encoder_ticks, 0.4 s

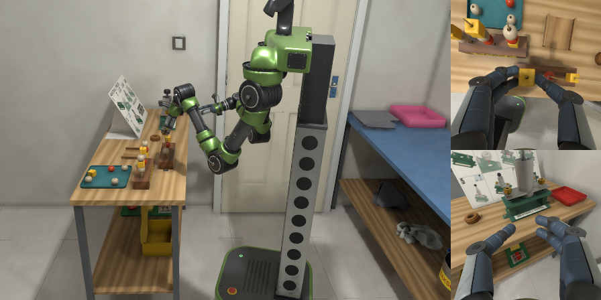R joints 61 7 101 77 -99 29, 503 -555 121, 93 -14 -34, -15 -99 0, 32, tips 0 -26 146, 12 24 147, -12 24 147. L joints -34 22 118 11 -95 135, 543 -63 192, 39 11 -91, 25 -97 0, 22, tips 0 21 145, 12 -19 146, -12 -18 147. Torso joints 554. Base. Camera -45 1581 904, 16 -89 -42, -98 -20 4
2746,2133,3193,2921,922,2382,32,0,-26,146,12,24,147,-12,24,147,1664,2297,3385,2174,970,3583,22,0,21,145,12,-19,146,-12,-18,147,554,0,0,2048

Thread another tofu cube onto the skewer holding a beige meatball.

2747,2133,3193,2921,922,2382,32,0,-26,146,12,24,147,-12,24,147,1663,2241,3357,2174,1052,3568,8,0,19,145,12,-17,146,-12,-15,146,554,0,0,2048
